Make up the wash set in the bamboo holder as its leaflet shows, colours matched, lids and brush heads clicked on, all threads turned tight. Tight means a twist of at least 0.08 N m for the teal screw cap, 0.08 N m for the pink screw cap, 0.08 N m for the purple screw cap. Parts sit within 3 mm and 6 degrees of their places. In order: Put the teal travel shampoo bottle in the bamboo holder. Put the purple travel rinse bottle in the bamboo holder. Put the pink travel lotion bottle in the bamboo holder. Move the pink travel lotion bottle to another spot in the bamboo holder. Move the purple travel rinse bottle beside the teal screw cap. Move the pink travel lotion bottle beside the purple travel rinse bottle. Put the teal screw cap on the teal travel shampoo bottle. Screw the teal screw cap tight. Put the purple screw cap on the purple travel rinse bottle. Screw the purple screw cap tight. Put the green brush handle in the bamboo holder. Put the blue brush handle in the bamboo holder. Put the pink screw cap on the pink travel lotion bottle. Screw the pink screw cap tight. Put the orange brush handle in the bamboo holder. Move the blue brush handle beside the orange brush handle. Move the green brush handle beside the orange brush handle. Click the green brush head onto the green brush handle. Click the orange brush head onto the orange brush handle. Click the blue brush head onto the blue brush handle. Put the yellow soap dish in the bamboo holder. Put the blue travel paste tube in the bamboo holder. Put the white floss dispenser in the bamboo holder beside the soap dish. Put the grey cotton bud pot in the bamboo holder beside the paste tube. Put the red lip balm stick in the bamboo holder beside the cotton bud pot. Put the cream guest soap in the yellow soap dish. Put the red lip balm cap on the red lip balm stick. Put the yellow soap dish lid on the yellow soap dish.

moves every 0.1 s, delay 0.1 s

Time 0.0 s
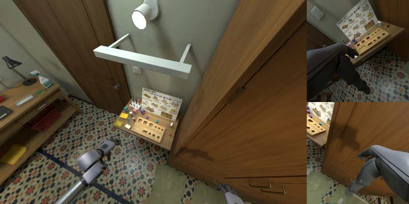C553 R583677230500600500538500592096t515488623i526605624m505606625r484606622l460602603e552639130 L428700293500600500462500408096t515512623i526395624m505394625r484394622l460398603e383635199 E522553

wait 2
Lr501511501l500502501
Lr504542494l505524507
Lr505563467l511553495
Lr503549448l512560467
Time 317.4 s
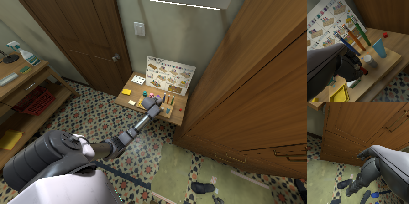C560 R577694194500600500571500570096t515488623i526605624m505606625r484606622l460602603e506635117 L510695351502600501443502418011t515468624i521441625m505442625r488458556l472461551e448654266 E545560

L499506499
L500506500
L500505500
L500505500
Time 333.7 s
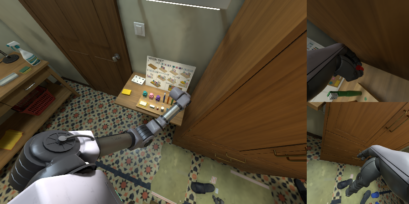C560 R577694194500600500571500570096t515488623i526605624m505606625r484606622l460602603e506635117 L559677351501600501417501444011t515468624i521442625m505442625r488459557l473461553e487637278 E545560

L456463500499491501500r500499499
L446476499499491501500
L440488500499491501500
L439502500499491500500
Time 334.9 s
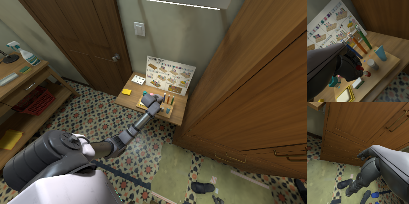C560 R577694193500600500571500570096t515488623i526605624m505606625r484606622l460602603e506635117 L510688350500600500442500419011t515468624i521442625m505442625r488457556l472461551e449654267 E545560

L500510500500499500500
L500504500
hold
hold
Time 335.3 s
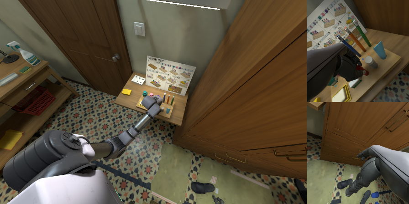C560 R577694194500600500571500570096t515488623i526605624m505606625r484606622l460602603e506635117 L510692350501600500443501418011t515468624i521442625m505442625r488457556l472461551e448654266 E545560

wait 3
L500501500
L499503500501500501500
L499505500
L500506500
L500506500
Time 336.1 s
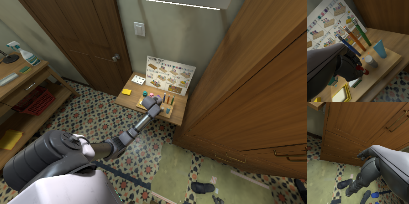C560 R577694194500600500571500570096t515488623i526605624m505606625r484606622l460602603e506635117 L510693350500600501443501418011t515468624i521442625m505442625r488457556l472461551e448654265 E545560

L500506500
L500506499
L500506500
L500505500
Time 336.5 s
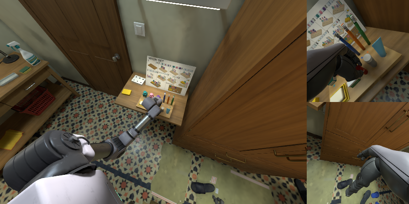C560 R577694194500600500571500570096t515488623i526605624m505606625r484606622l460602603e506635117 L510695350500600501443501418011t515468624i521442625m505442625r488457556l472461551e448654265 E545560

hold
hold
hold
L500503500t502479492i499511496m500509495l500499500
L499505500t503473489i499515495m500512494
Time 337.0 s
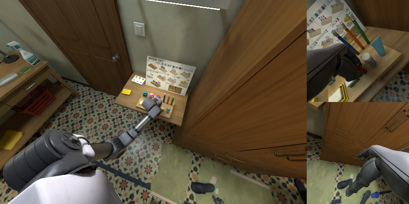C560 R577694194500600500571500570096t515488623i526605624m505606625r484606622l460602603e506635117 L510697350500600501443501418011t515468624i521442625m505442625r488457556l472461551e448655265 E545560

L499507499t503472488i499515494m500513493
L499508499
Li499515494m500512494
hold
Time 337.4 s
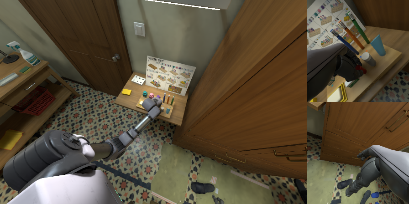C560 R577694194500600500571500570096t515488623i526605624m505606625r484606622l460602603e506635117 L510698351500600502443501418010t515468624i521442625m505443624r488457556l472460551e448655265 E545560

L499503499m500511495
L499500499
L499500500
L500500500
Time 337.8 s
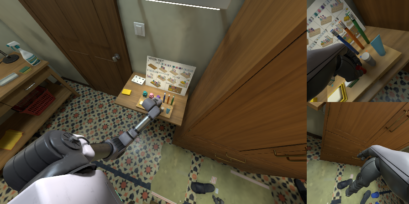C560 R577694194500600500571500570096t515488623i526605624m505606625r484606622l460602603e506635117 L510697350500600501443501418010t515468624i521442625m505442624r488457556l472460551e448655265 E545560

hold
hold
Lt502485495i499508497m500506497
Lt501500500i500501500m500501500
Lt500501500i500499500m500499500
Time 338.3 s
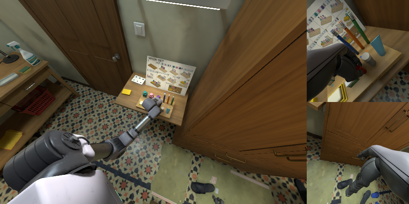C560 R577694194500600500571500570096t515488623i526605624m505606625r484606622l460602603e506635117 L510697350500600501443501418011t515468624i521442625m505442625r488457556l472460551e448655265 E545560

hold
Lt500500499i500499500m500499500
Li500499500m500499500
Lt500504500i500495500m500494500
Lt500507501i501490500m500491500r500502505l500502504
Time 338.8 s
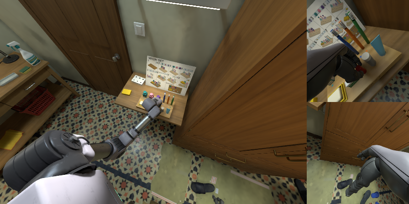C560 R577694194500600500571500570096t515488623i526605624m505606625r484606622l460602603e506635117 L510698350500600501443501418016t515471623i522439626m505440625r488457556l472460551e448655265 E545560

Lt500505501i501493500m500493500r500501505l501503505
Lt500501501r500501505l501502506
L499498500t500499500i500499499m500498500r500501505l500501504
L497489500500499500500t500503500i500496500m500495501r500501505l500500503
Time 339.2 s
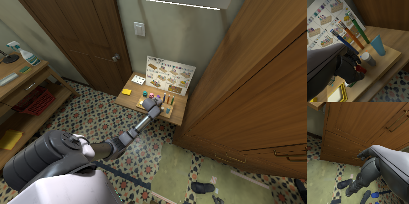C560 R577694194500600500571500570096t515488623i526605624m505606625r484606622l460602603e506635117 L510698350500600501443501418029t515476625i522432626m505432625r489459561l473463557e448655265 E545560

L490480502500498500500t500507500i501492500m500492500
L470482506500496500500t500510500i501490500m500490500
L449489511500495500500t500511500i501489500m500490500
L436498513500494500500t500512500i501489500m500490500
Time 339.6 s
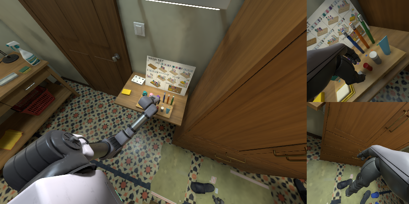C560 R578694194500600500571500570096t515488623i526605624m505606625r484606622l460602603e506635117 L502691352500600502446501416046t515483624i523422625m505422625r489460566l473463559e443655266 E545560

L434501515499493500500t500510500i501491500m500491500
L435502520499493500500
L439502526500493500500t500503500
L441502533500493500500i500499500
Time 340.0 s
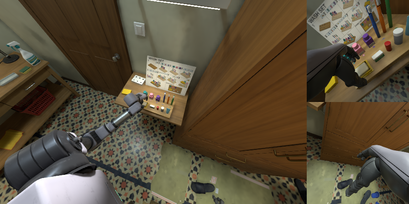C560 R577694193500600500571500570096t515488623i526605624m505606625r484606622l460602603e506635117 L475691359500600501454501411067t515494625i524412625m505412625r489460566l473463559e415649274 E545560

L444502539500493500500
L450502544500493500500
L453502548500492500500
L456504551500492500500
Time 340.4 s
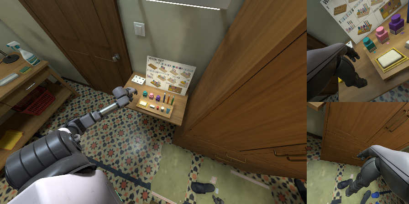C560 R577694194500600500571500570096t515488623i526605624m505606625r484606622l460602603e506635117 L453692376500600500464500407069t515495625i524412625m505412625r489460566l473463559e395635286 E545560

L459506551500493500500
L463512548500494500500
L469517541501494500500
L481522526
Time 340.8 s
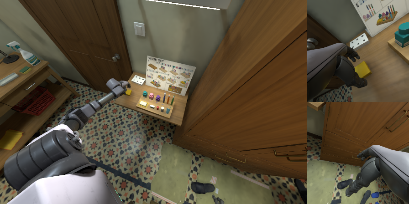C560 R577694194500600500571500570096t515488623i526605624m505606625r484606622l460602603e506635117 L436696396501600499473500404069t515495625i524412625m505412625r489460566l473463559e397630297 E545560

L492522512501497501500
L499516502
L500508500
L500503500
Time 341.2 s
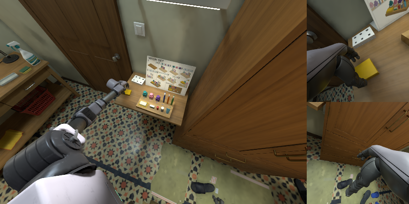C560 R577694193500600500571500570096t515488623i526605624m505606625r484606622l460602603e506635117 L433703401501600500477500403069t515495625i524411625m505412625r489460566l473463559e406632301 E545560

hold
hold
hold
hold
L500507500
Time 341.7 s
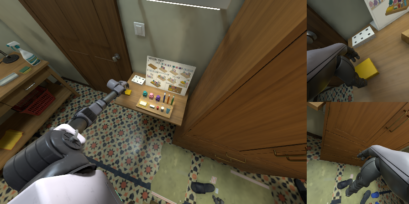C560 R577694194500600500571500570096t515488623i526605624m505606625r484606622l460602603e506635117 L433703401500600500477500403069t515495625i524411625m505412625r489460566l473463559e407633301 E545560

L501513500499501500500
L501515500
L501513501t500499500i500502500m500502500
L500510500t500496500i500505500m500505500
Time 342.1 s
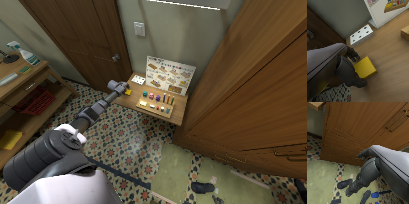C560 R577694194500600500571500570096t515488623i526605624m505606625r484606622l460602603e506635117 L433707401500600499476499403069t515495625i524411625m505412625r489460566l473463559e410634302 E545560

L500505500
L500502500t500496500i500505500m500505500
Lt500496500i500505500m500505500
Lt500496500i500505500m500505500
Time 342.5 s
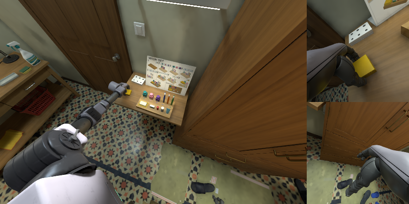C560 R577694194500600500571500570096t515488623i526605624m505606625r484606622l460602603e506635117 L433710401500600499476499403060t515491625i524417625m505417625r489460566l473463559e413634302 E545560

Lt500501500i500505500m500505500
Lt500496500i500502500m500502500
Lt501484499i500505500m500505499r500500498l500500498
Lt502473496i499509499m500509498r500500497
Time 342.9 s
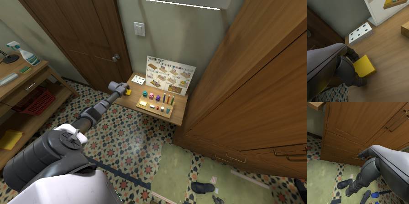C560 R577694194500600500571500570096t515488623i526605624m505606625r484606622l460602603e506635117 L433710401500600500476500403056t515492625i523421625m505421625r489460566l473463559e413634302 E545560

Lt502473495i499512498m500511497r500500497l500500497
L501499499t502473495i499515498m500514497r500500497
L504491496m500515496r500500497l500500498
L509481492500501500500r500500497l500500498
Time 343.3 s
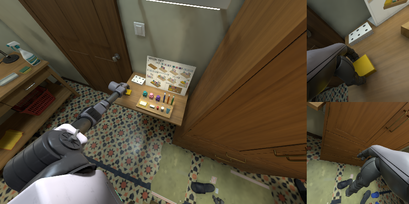C560 R577694194500600500571500570096t515488623i526605624m505606625r484606622l460602603e506635117 L433710401500600500476500403052t515488624i523420625m505420625r489460562l473462556e413634302 E545560

L521474482500502500500t502473495r500499497l500500498
L534471472500503500500
L542471464500503500500r500499497l500499498
L544472463500504500500
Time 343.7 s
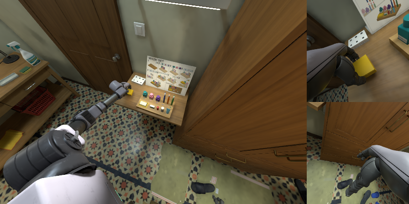C560 R577694194500600500571500570096t515488623i526605624m505606625r484606622l460602603e506635117 L441700394500600500474500404052t515488624i523421626m505421625r488459558l473462554e404634296 E545560

L544472463499504499500
L545474463499504499500r500499499l500499499
L547479461499504500500
L546487461499504500500
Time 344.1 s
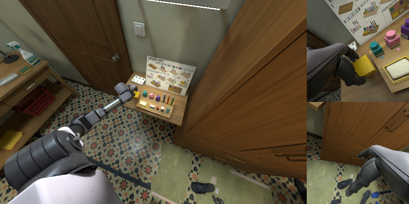C560 R577694194500600500571500570096t515488623i526605624m505606625r484606622l460602603e506635117 L459689379500600501469501405052t514488624i523421626m505421625r488458556l473461552e402638289 E545560

L540503467r500499500l500499499
L532518475499503500500
L518525486
L507522495500502500500
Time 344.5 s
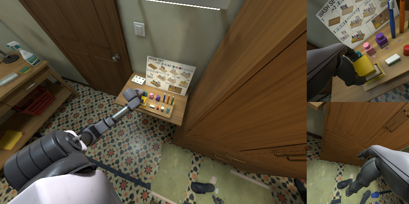C560 R577694193500600500571500570096t515488623i526605624m505606625r484606622l460602603e505635117 L475689365500600500465500406052t514488624i523421626m505421625r488457556l472460551e415648279 E545560

L501515499
L500507500
hold
hold
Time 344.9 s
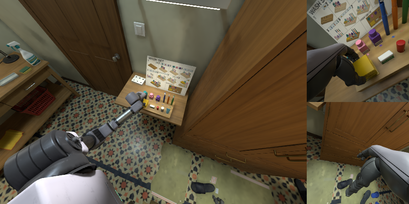C560 R577694194500600500571500570096t515488623i526605624m505606625r484606622l460602603e506635117 L477695364500600500463500407052t514488624i523421626m505421625r488457556l472460551e418650276 E545560

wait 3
L500501499
L500503499
L500505499500501500500
L500505500
